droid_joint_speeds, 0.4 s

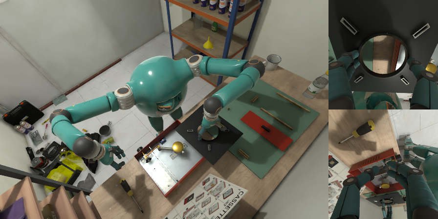R joints 124 112 -78 111 -55 96 38, 384 -362 202, 4 26 -96, -99 11 -1, 17, tips 0 -18 145, 12 17 147, -12 16 146. L joints 125 60 -75 110 -69 94 5, 429 91 144, 0 1 -100, 28 -96 -1, 107, tips 0 64 146, 12 -60 147, -12 -61 147. Torso joints 412. Base. Camera 731 -189 972, -54 13 -83, 43 89 -13

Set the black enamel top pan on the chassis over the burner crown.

[0.00, 0.00, 0.00, 0.00, 0.00, 0.00, 0.01, 0.86, 0.000, 0.000, 0.000, 0.000, 0.000, 0.000, 0.000, 0.000, 0.000, 0.13, -0.67, 0.00, -0.37, -0.03, -0.04, 0.30, 0.26, 0.000, 0.000, 0.000, 0.000, 0.000, 0.000, 0.000, 0.000, 0.000, -0.001, 0.000, 0.000, 0.000]
